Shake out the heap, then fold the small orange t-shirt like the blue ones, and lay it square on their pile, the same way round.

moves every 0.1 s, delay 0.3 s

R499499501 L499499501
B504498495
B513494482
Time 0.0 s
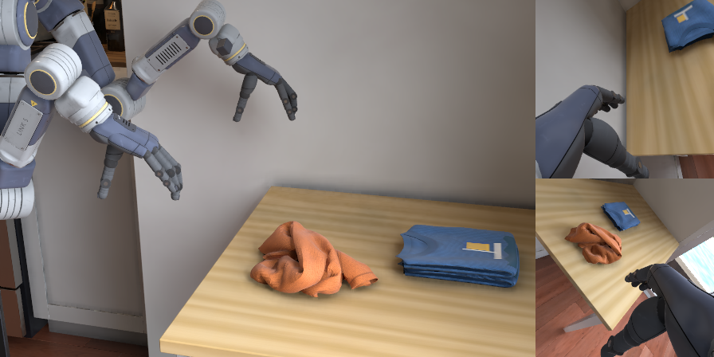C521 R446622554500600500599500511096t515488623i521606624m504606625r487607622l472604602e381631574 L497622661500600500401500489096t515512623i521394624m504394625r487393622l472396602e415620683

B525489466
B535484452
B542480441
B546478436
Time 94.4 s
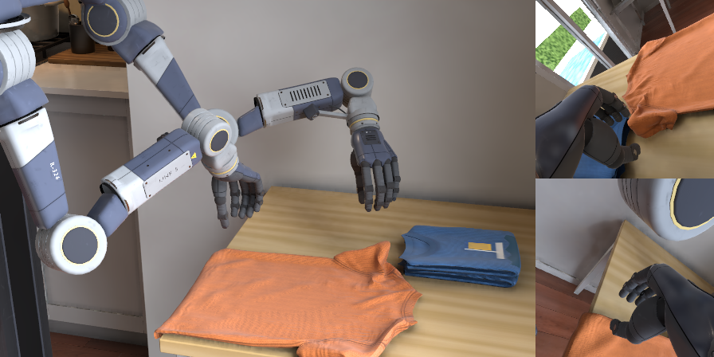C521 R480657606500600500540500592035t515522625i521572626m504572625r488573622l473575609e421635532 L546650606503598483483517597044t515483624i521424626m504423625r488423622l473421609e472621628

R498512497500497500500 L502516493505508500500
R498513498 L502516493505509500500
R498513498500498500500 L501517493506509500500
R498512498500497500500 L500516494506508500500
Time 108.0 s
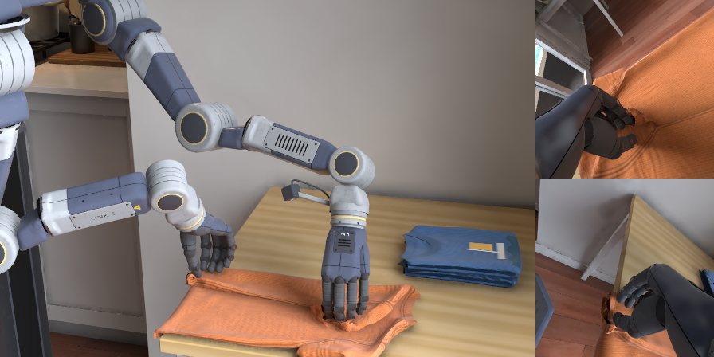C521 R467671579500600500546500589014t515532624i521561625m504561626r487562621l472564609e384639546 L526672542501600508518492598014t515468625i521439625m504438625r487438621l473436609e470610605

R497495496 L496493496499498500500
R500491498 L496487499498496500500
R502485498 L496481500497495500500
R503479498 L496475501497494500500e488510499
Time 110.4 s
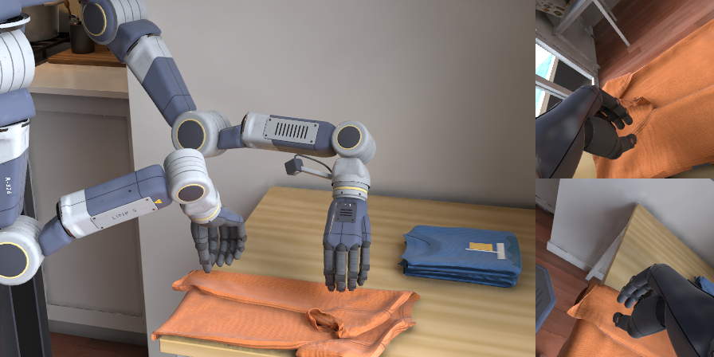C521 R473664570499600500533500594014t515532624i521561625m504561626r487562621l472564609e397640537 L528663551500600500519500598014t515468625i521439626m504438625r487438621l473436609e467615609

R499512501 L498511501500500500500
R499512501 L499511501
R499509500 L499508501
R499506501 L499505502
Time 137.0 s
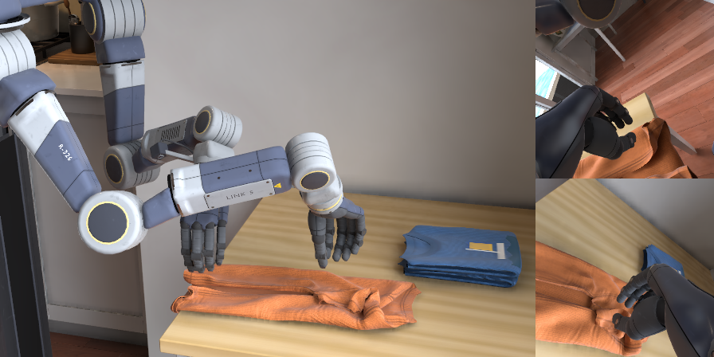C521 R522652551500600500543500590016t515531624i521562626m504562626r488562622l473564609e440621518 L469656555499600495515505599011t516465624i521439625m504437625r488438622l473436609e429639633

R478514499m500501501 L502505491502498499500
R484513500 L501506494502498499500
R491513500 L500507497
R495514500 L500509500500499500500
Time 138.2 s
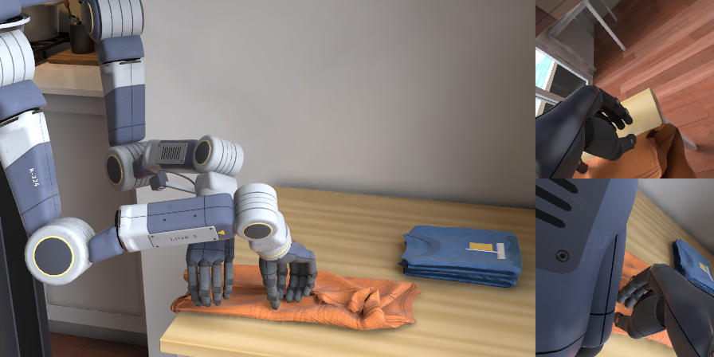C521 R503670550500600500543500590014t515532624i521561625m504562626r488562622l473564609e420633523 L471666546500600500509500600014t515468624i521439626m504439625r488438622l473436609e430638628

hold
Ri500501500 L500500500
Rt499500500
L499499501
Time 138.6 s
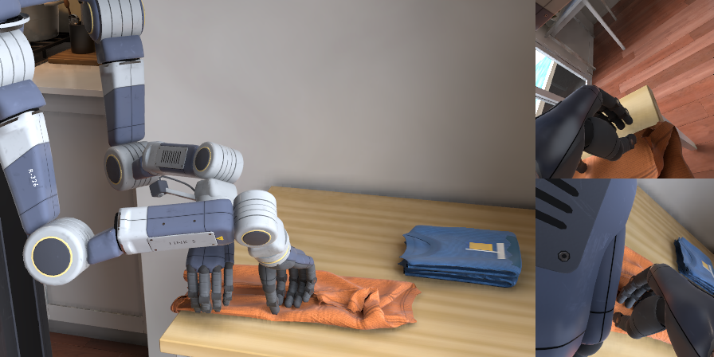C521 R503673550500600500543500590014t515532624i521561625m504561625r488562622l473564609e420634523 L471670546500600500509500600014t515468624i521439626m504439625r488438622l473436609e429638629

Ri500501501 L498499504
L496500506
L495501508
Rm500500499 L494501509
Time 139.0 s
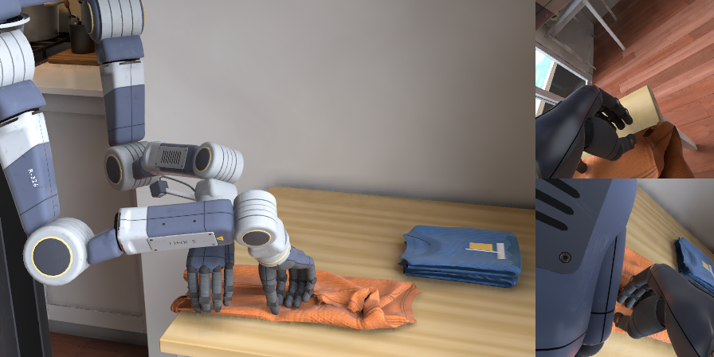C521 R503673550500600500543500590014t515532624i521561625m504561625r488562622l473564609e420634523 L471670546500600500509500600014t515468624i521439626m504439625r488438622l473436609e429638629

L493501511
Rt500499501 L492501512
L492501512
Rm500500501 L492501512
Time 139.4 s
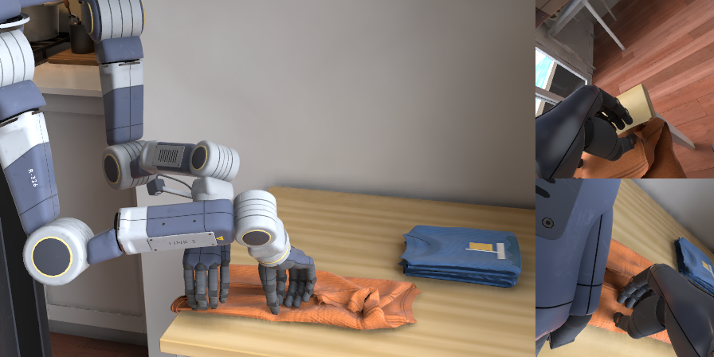C521 R503673550500600500543500590014t515533624i521561626m504561625r488562622l473564609e420634523 L469670550500600500509500600014t515468624i521439626m504439625r488438622l473436609e428639632

L493501512
Ri500501500 L493501511
L492502512
Rt501499500 L491501513
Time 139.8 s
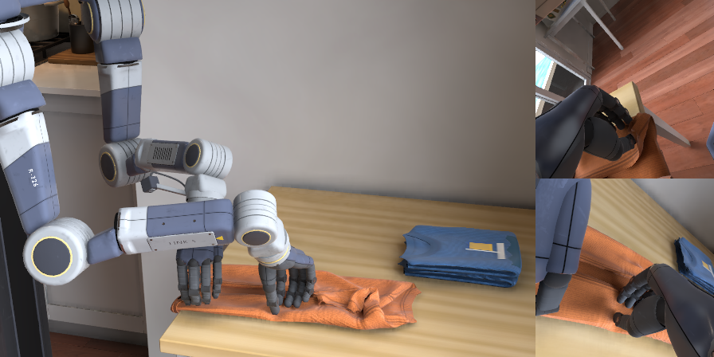C521 R503673550500600500543500590014t515532625i521561626m504561625r488562622l473564609e420634523 L466671555500600500509500600014t515468624i521439626m504439625r488438622l473436609e425640638

L490501514
L489501514
L490501513
Rt500499500 L491501512
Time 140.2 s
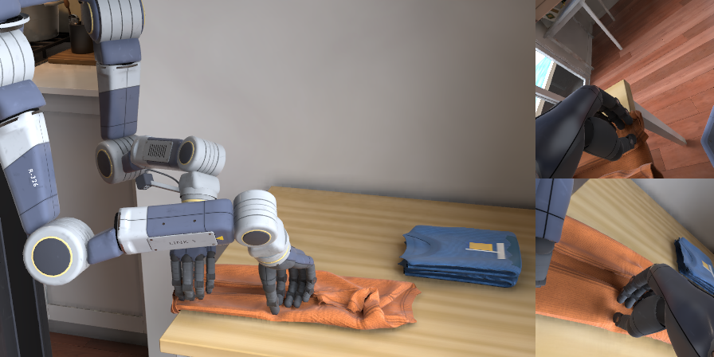C521 R503673550500600500543500590014t515532625i521561625m504561625r488562622l473564609e420634523 L462671561500600500509500600014t515468624i521439626m504439625r488438622l473436609e422640643

L493501509
L496500506
L499496503
Rt500499500 L502490500
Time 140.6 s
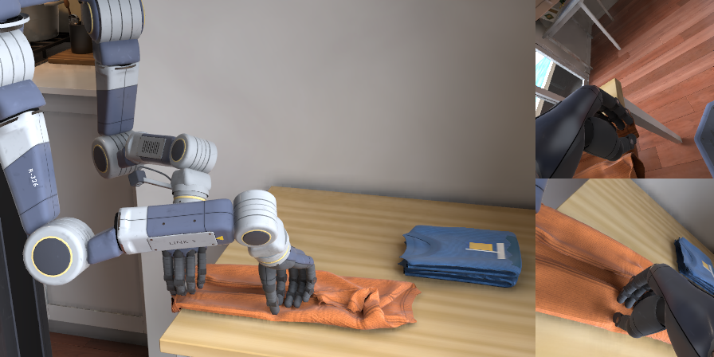C521 R503673550500600500543500590014t515532625i521561625m504561625r488562622l473564609e420634523 L458672565500600500509500600014t515468624i521439626m504439625r488438622l473436609e419639650

L504484498
L505479498
Rm500501500 L506476498
L506476498
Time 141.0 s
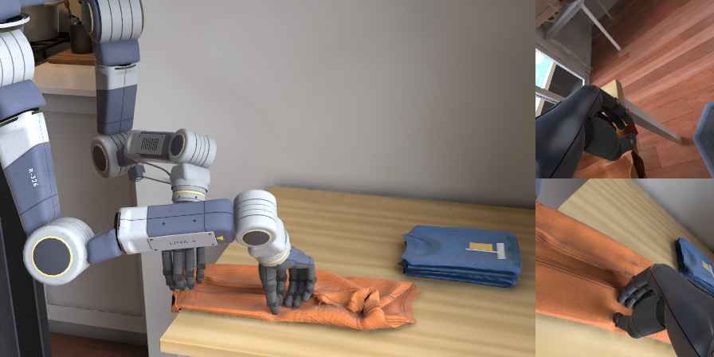C521 R503673550500600500543500590014t515532624i521561625m504561625r488562622l473564609e420634523 L458669567500600500509500600014t515468624i521439626m504439625r488438622l473436609e418639651

L505479498
L504483499
L502490500
Rt501500500
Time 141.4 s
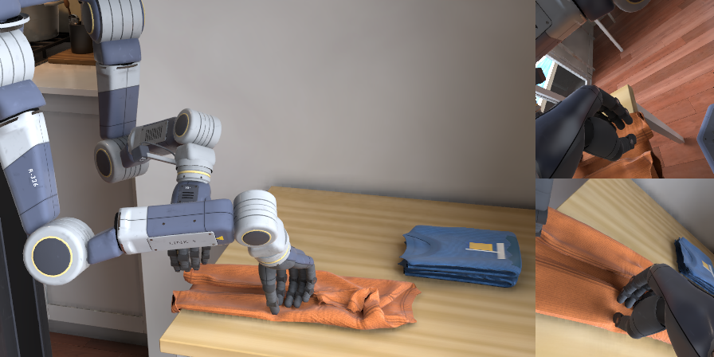C521 R503673550500600500543500590014t515532624i521561625m504562625r488562622l473564609e420634523 L461659565500600500509500600014t515468624i521439626m504439625r488438622l473436609e421640645

hold
hold
Ri500502500 L506498509
L513496519500499500500
Rt500499500 L519494527
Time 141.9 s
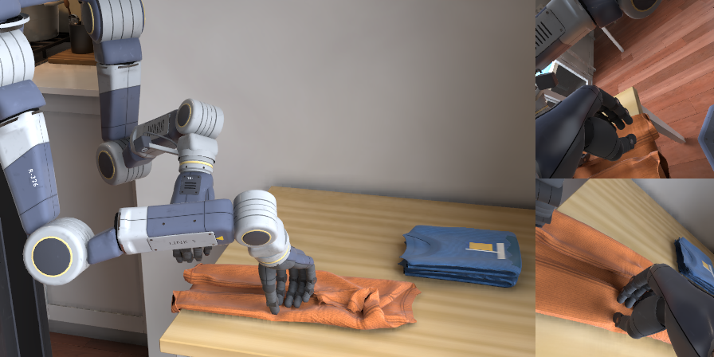C521 R503673550500600500543500590014t515532624i521561625m504562625r488562622l473564609e420634523 L462655565500600500509500600014t515468624i521439626m504439625r488438622l473436609e423640642

Ri500501500m501500500 L523493531500499500500
L526492532
L527493529500499500500
Rt500503500i500499500m500499500r500495500l500495500 L527494522
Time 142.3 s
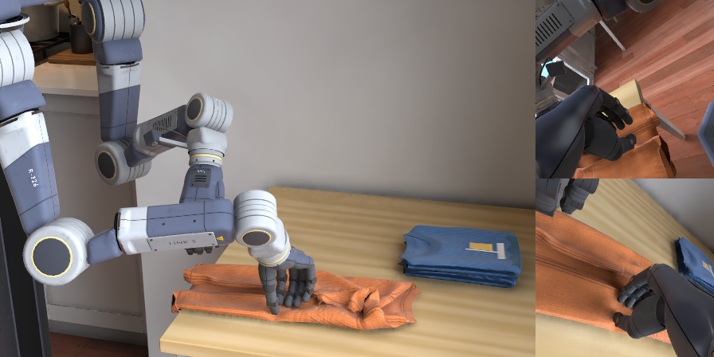C521 R503673550500600500543500590015t515532624i521562625m504562625r488562622l473564609e420634523 L467654572500600500508500600014t515468624i521439626m504439625r488438622l473436609e423640642

Rt501507498i500497499m499498499 L527496514501499500500
Rt501508498i500497499 L528498505500499500500
Rt500505499 L531499498
Rt500501500i500499500 L536500494499500500500e526493475
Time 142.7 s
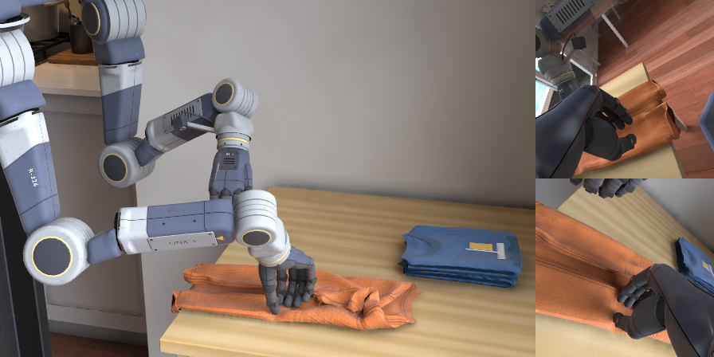C521 R503673550500600500543500590014t515532624i521562625m505561625r487561622l472562609e420634523 L480651585500600499507501600014t515468624i521439626m504439625r488438622l473436609e426640637

L540500492498500500500
Rt500498501i500500501m500500501r500499500l500499500 L543499491498500499500
Ri500501501 L545499491498500499500
Rt499498501r500499500 L543499490
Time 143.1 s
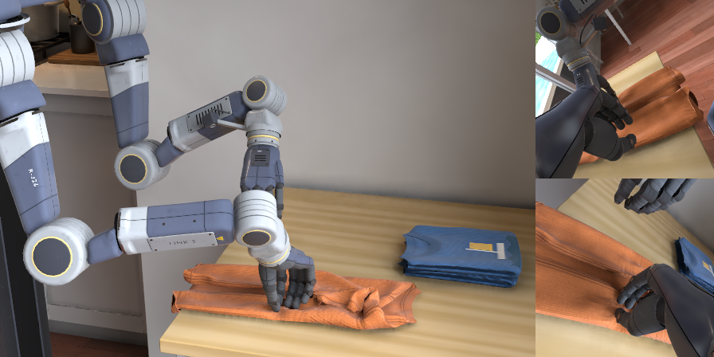C521 R503673550500600500543500590006t516539623i521559624m504560624r488557622l473559609e420634523 L494651585499600498506502600014t515468624i521439626m504439625r488438622l473436609e436637628

Rm500499500r500498500l500498500 L540499490498499499500
L535499492498499499500
L528499492498500500500
Rt500499500 L521500487
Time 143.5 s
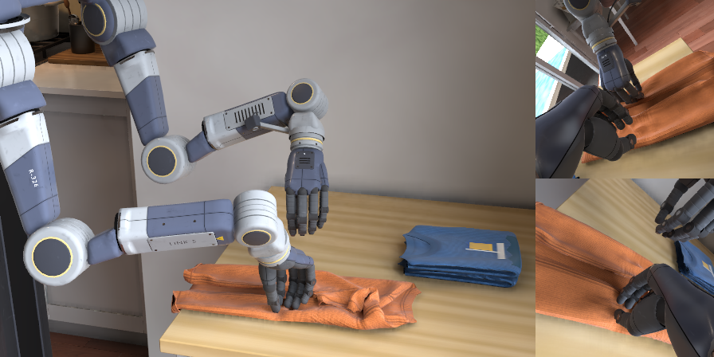C521 R503673550500600500543500590008t516537624i521559625m504560625r488556622l472558609e420634523 L514651580499600496506505600014t515468624i521439626m504439625r488438622l473436609e451631620

L515500481
L510501471
L506501462
L502502458
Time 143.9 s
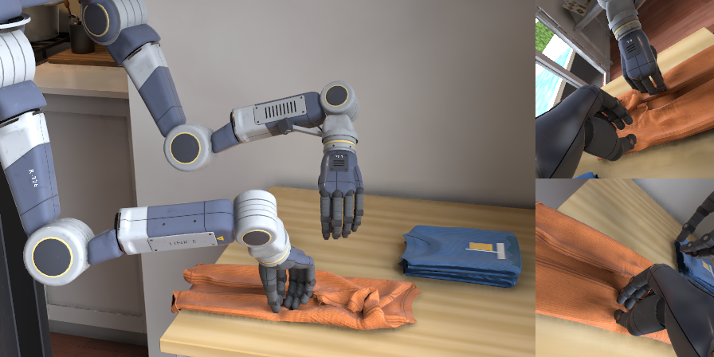C521 R503673550500600500543500590008t515537624i521559625m504559625r488554622l472556609e420634523 L527651576498600493506507600014t515468624i521439626m504439625r488438622l473436609e462624617

L500502457e503486482
L497503462
L495503468
L494506475
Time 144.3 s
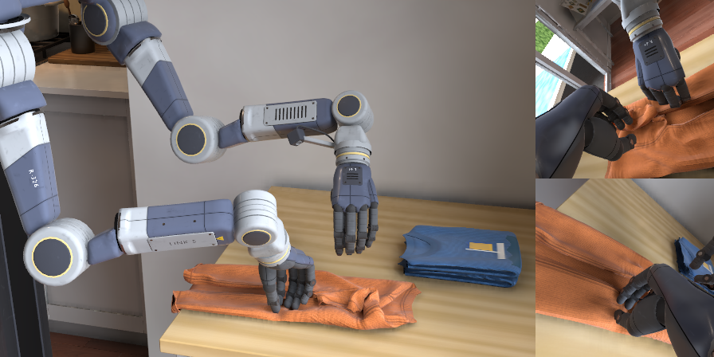C521 R503673550500600500543500590008t515536624i521559625m504559625r488554622l472556609e420634523 L531651562499600493506507600014t515468624i521439626m504439625r488438622l473436609e466618611

L493508479
L494511483
L494513485
L495514489
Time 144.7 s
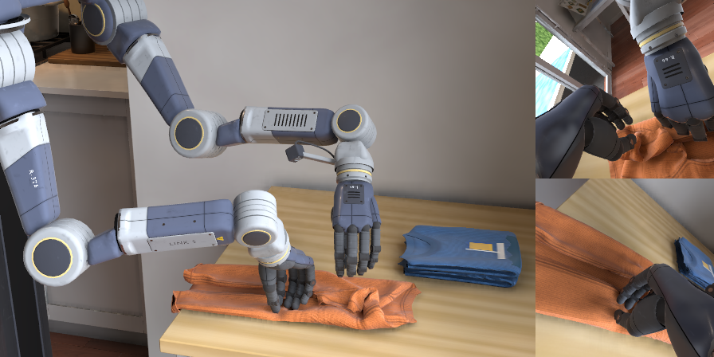C521 R503673550500600500543500590008t515536624i521560625m504559625r488554622l472556609e420634523 L530654545499600493506507600014t515468624i521439626m504439625r488438622l473436609e466614605

L496514493
L497514497
L498514500
L499515502
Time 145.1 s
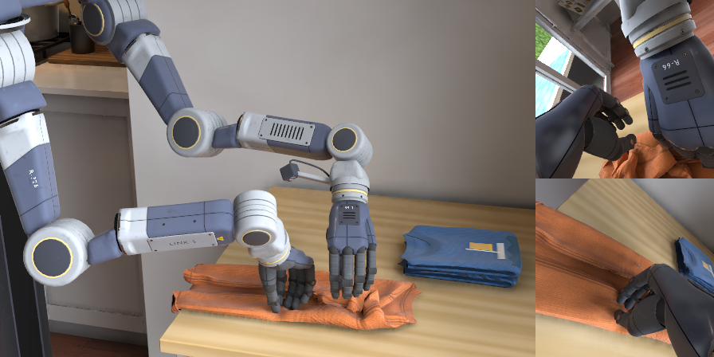C521 R503673550500600500543500590008t515536624i521560625m504559625r488554622l472556609e420634523 L528660538499600493506507600014t515468624i521439626m504439625r488438622l473436609e466613604

Rt500499500 L499514501
L499511501
L499507501
L499503503
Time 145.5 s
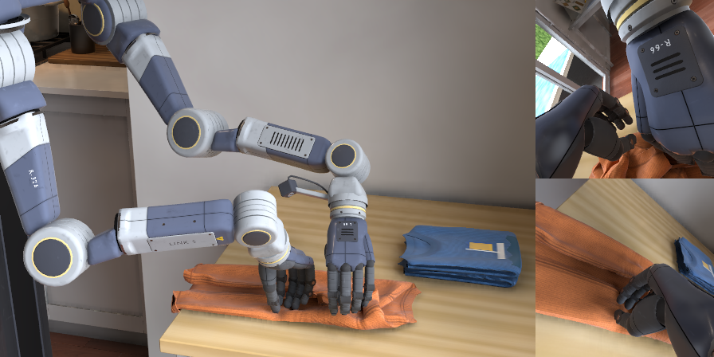C521 R503673550500600500543500590008t515536624i521560625m504559625r488554622l472556609e420634523 L527667537499600493506507600014t515468624i521439626m504439625r488438622l473436609e466613604

L500501507
L502500511
L503499514t500500501
L503499517
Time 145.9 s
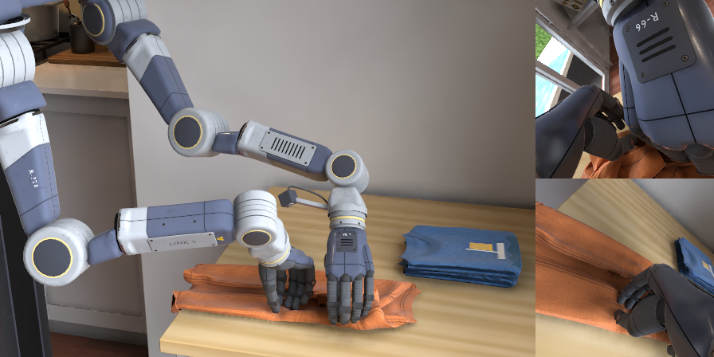C521 R503673550500600500543500590008t515536624i521560625m504559625r488554622l472556609e420634523 L527670537499600493506507600014t515468624i521439626m504439625r488438622l473436609e466613604

L503500518
L503500518
L503500517
L503499517
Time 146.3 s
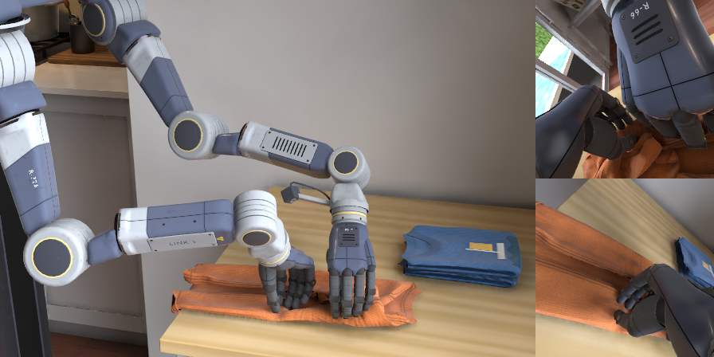C521 R503673550500600500543500590008t515536624i521560625m504559625r488554622l472556609e420634523 L528671543499600493506507600014t515468625i521439626m504439625r488438622l473436609e466616607

L503499516
L503499517
L503499518
L503499518
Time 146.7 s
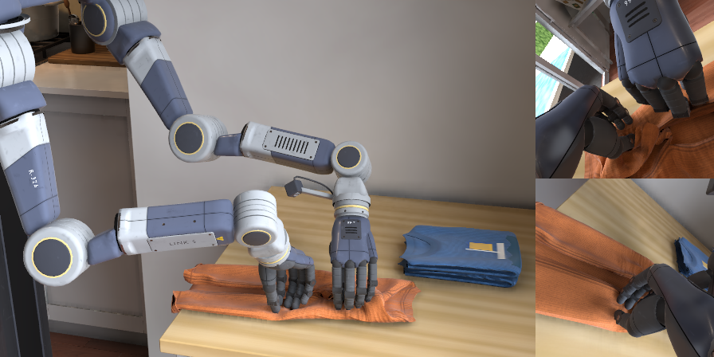C521 R503673550500600500543500590008t515536624i521560625m504559625r488554622l472556609e420634523 L530671549499600493506507600013t515467625i521439626m504439625r488438622l473436609e465618610

L503499518
L503499518
L503499517
L502498515
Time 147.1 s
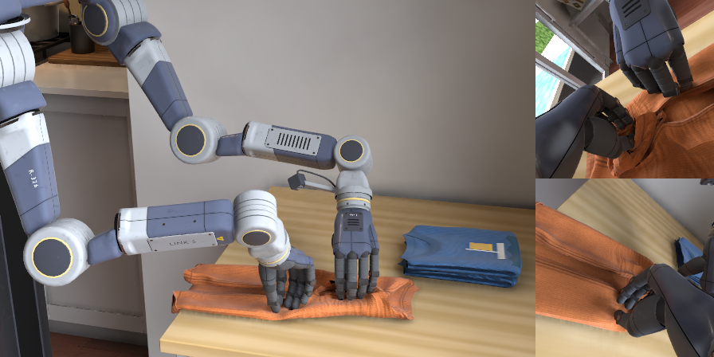C521 R503673550500600500543500590008t515536624i521560625m504559625r488554622l472556609e420634523 L532670558499600493506507600014t515467625i521439626m504439625r488438622l473436609e465620613

L501498513
L500498510
L500497508
L499494506
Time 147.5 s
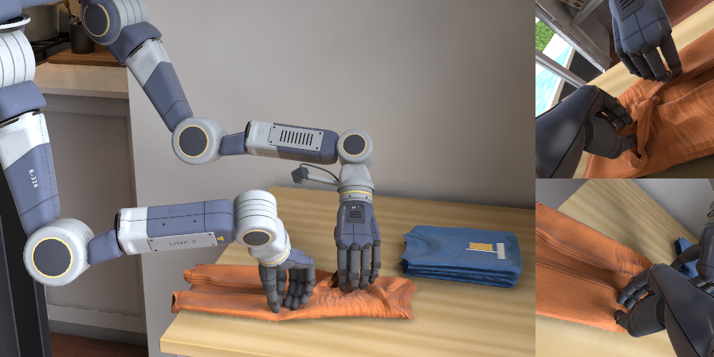C521 R503673550500600500543500590008t515536624i521560625m504559625r488554622l472556609e420634523 L533670565499600493506507600014t515468625i521439626m504439625r488438622l473436609e466621615

L498488504
L498481503
L498475503e500497495
L498472503
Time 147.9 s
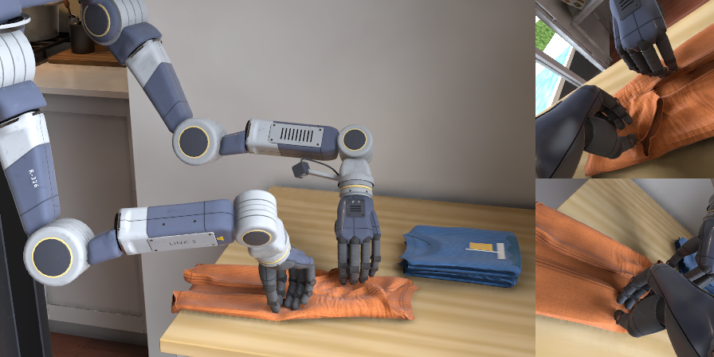C521 R503673550500600500543500590008t515536624i521560625m504559625r488554622l472556609e420634523 L534669568499600493506507600014t515468625i521439626m504439625r488438622l473436609e465622617

L498472502
L498476502
L498481501
L499489501
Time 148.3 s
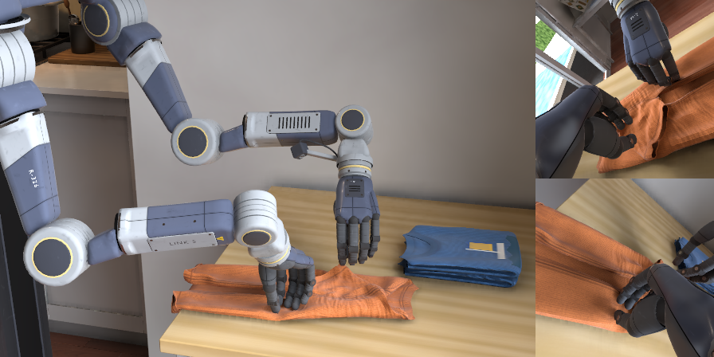C521 R503673550500600500543500590008t515536624i521560625m504559625r488554622l472556609e420634523 L533659570499600493506507600014t515468625i521439626m504439625r488438622l473436609e465621615

hold
hold
hold
R499493498 L498500502
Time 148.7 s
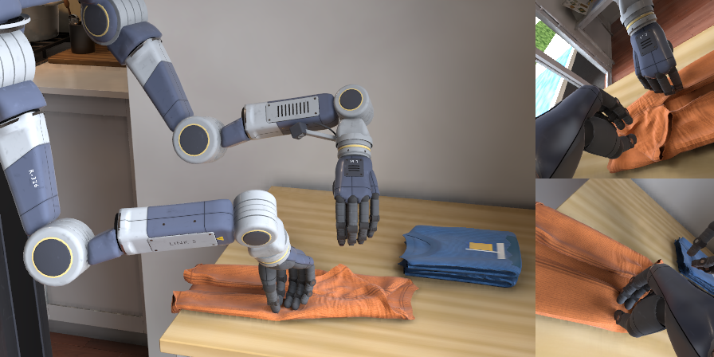C521 R503673550500600500543500590008t515536624i521560625m504559625r488554622l472556609e420634523 L533651570499600493506507600014t515468625i521439626m504439625r488438622l473436609e466620614

R499485496 L496501503
R499478495 L495501504
R499476495t500496501i500501500m500502500r500507500l500507500 L495501505
R500479496l500506500 L494503506
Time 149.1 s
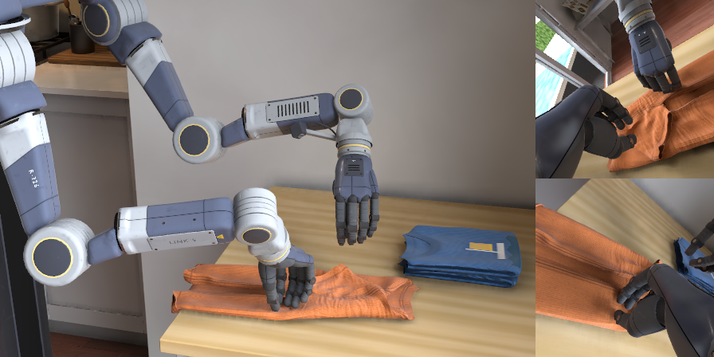C521 R503671549500600500543500590009t515536624i521560625m504559625r488554622l472556609e420634523 L532651571499600493506507600014t515468625i521439626m504439625r488438622l473436609e466620615

R501484497i500501500r500506500l500506500 L493503506
R506490497t500499500 L492503505
R512495497500501500500 L491503504
R520498496500502500500 L488505504501501499500
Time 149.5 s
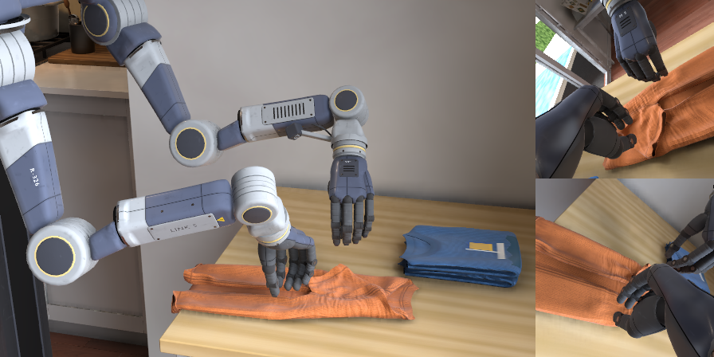C521 R503662547500600500543500590013t515533624i521561625m504561625r488560622l472562609e422633521 L530652573499600493506507600014t515468625i521439626m504439625r488438622l473436609e464622616

R527498495500502500500 L485506503502502499500
R532498495500502500500 L481507502502502500500
R534498495500502499500 L478509502502502500500
R534498495500502499500 L478510502502502500500
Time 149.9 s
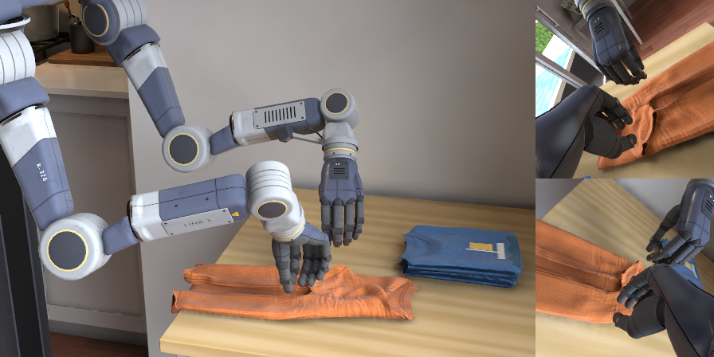C521 R510660545499600500545500589014t515532624i521561625m504561625r488562622l472563609e427630519 L526654575500600494507506600014t515468625i521439626m504439625r488438622l473436609e461625617

R531498496 L479510501502503500500
R525499498500502499500 L483511500502503500500
R519499501 L487511500502502500500
R513501504499501500500 L492511500
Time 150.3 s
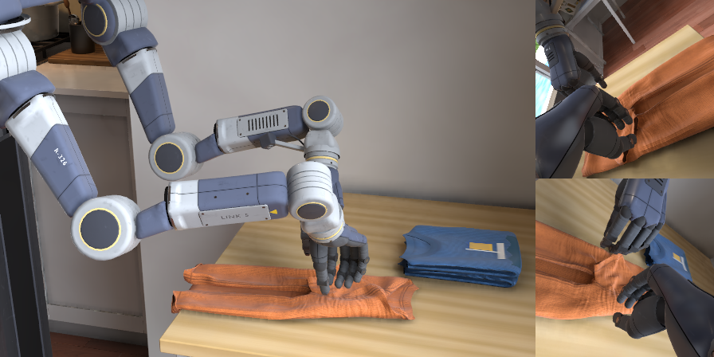C521 R526659543499600500547500588014t515532624i521561625m504561625r488562622l472563609e440621517 L517658575500600497510503599014t515468625i521439626m504439625r488438622l473436609e454630619

R509502507 L496512500
R507504510 L498514500
R507506512 L498514500
R506507513 L498514500
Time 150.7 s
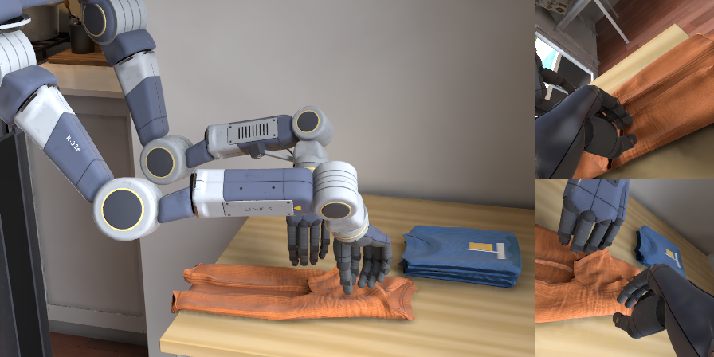C521 R533660543499600500549500587014t515532624i521561625m504561625r488562622l472563609e448614519 L513663575500600499513501599014t515468625i521439626m504439625r488438622l473436609e449632621

R505507513 L498513500
R504506511 L498511500
R503505509 L498508500
R501502505 L499504500
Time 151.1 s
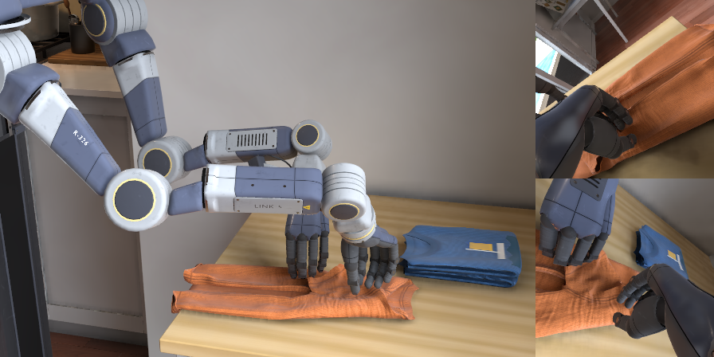C521 R537662548499600500549501587014t515532624i521561625m504561625r488562622l472563609e451612522 L512669575500600499513501599014t515468625i521439626m504439625r488438622l473436609e448633622

hold
R499499500 Lt500500499
hold
hold
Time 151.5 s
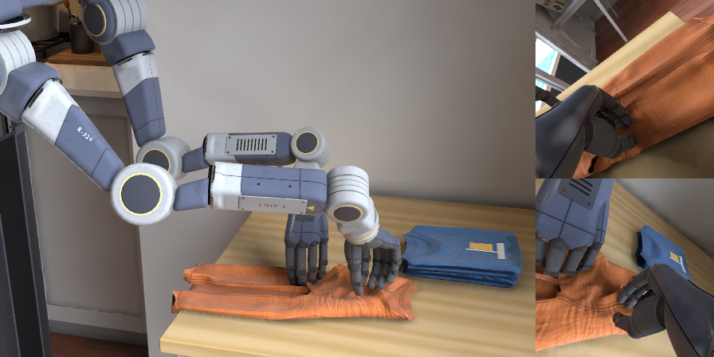C521 R539665552499600500549501587014t515532624i521561625m504561625r488562622l472563609e453611524 L512673575500600499513501599014t515468625i521439626m504439625r488438622l473436609e447633623

Lm500499501
R499502500 Li500499500
R499506500 L499501501501500500500
R499509501
R499512501
R499512501 Li500499500
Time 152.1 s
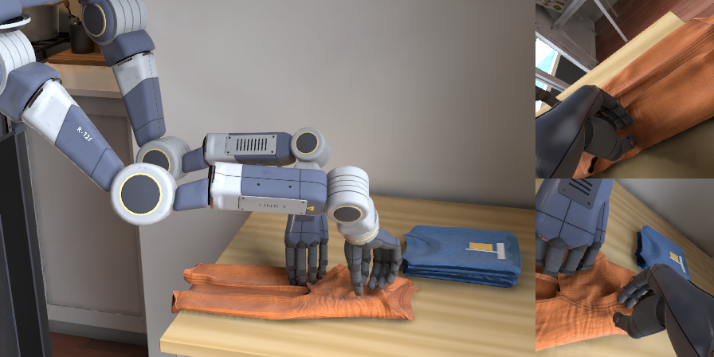C521 R539665551499600500549501587014t515532624i521561625m504561625r488562622l472563609e453611524 L512673575500600499513501599014t515468624i521439625m504439625r488438622l473436609e447634623

R499509501 Lt500499501
R499505500
R498502499 Li500499500
R498501498 Lm499499500
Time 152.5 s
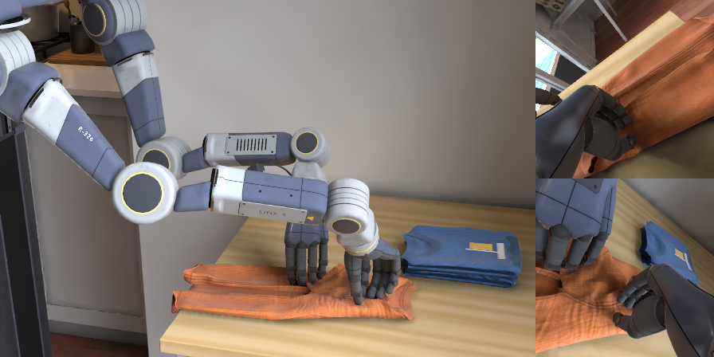C521 R539670552499600500549501587014t515532624i521561625m504561625r488562622l472563609e453611526 L512673575500600500513500599014t515468624i521439625m504439625r488438622l473436609e447633622

R498501496
R498500495
R497500494 Lt501500499
R497500493
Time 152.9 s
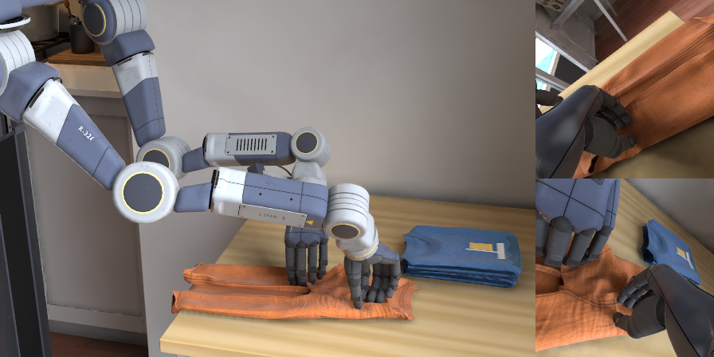C521 R539672551499600500549500587014t515532624i521561625m504561625r488562622l472563609e453611526 L512673575500600500513500599013t515467625i521438625m504439625r488438622l473436609e447633622

R497500492
R497500491 Lm501499501
R497500491 Lt500501500
R497499492 Li500500501
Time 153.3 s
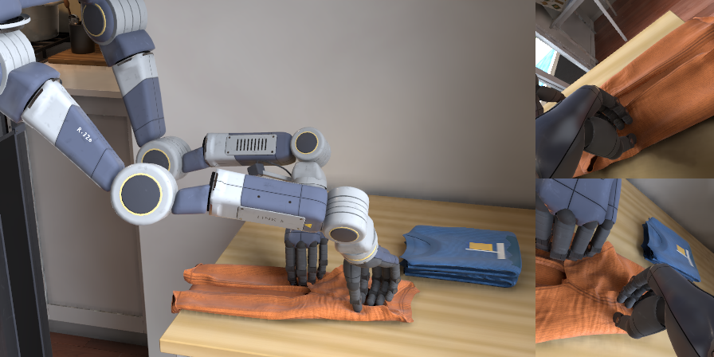C521 R538672549499600500549500587014t515533624i521561625m504561625r488562622l472563609e453611525 L512673575500600500513500599014t515467624i521438625m503439625r488438622l473436609e447633622

R497499493t499499500
R497500493
R497500493 Lt500500501
R497499494
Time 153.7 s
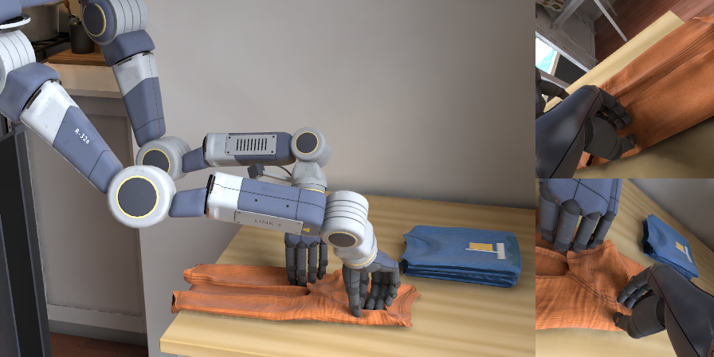C521 R537672545499600500549500587014t515533624i521561625m504561625r488562622l472563609e452612523 L512673575500600500513500599014t515468624i521438625m504439625r488438622l473436609e447633622

R498499496 Lm500499500
R499500497t501500500 Li500499500
hold
R499499500
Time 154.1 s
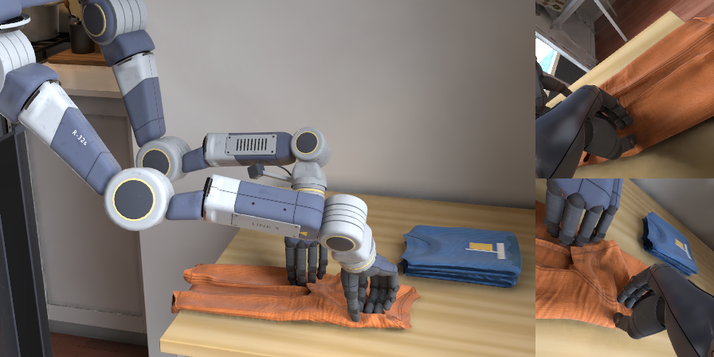C521 R536672542499600500549500587014t515532624i521562625m504561625r488562622l472563609e451612522 L512673575500600500513500599014t515468625i521439626m504439626r488438622l473436609e447633622

Ri500499500 Li500499500
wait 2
Lt501501500
hold
Lm499499501
R499498500 L499500501
R498492500 L499494501t500501500
R498486499e498498493 L499488502t500501499
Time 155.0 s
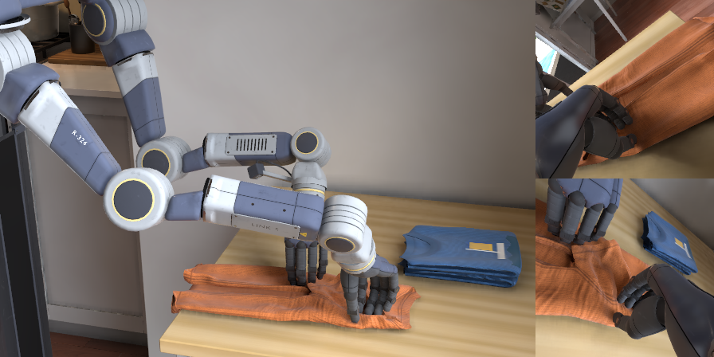C521 R536672541499600500549500587014t515532624i521561626m504561625r488562622l472563609e451612522 L512673575500600500513500599014t515468625i521439625m504438625r488438622l473436609e447633622

R498482499 L500483502m500500499
R498480499 L501480502t500499500m501501499e505496493
R498480499 L501480502i500501500
R498481499501502499500 L501482502499498500500
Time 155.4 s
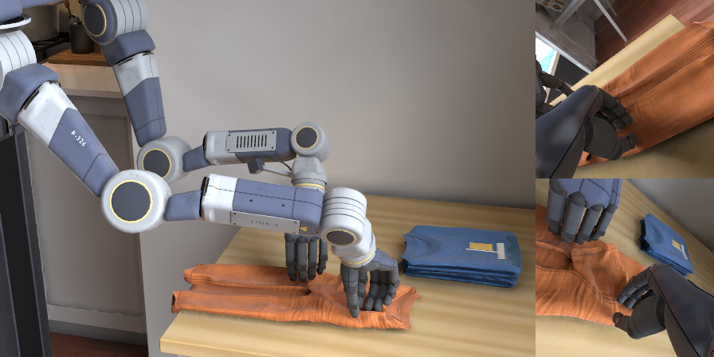C521 R536668541499600500549501587014t515532624i521561625m504561625r488562622l472563609e450612520 L512670575500600500513500599015t515468624i521438626m503438626r488438622l473436609e447633622

R498484498501507499500 L505484502499493500500
R498487496501511499500 L509486502498487500500
R498487495502513498500 L514486501497485499500
R499487493502514497500 L519487500497485499500
